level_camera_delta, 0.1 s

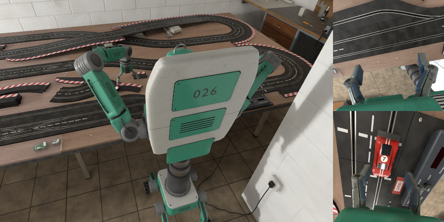R 672 1009 1394, 5 100 2, 31 0 -95, 80. L -242 812 1170, 0 100 0, 96 0 29, 116. Base. Camera 1080, 1 68 74, 100 -2 0

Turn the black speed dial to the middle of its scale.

R505488458499500501464 L500500499500500500500 B500500500
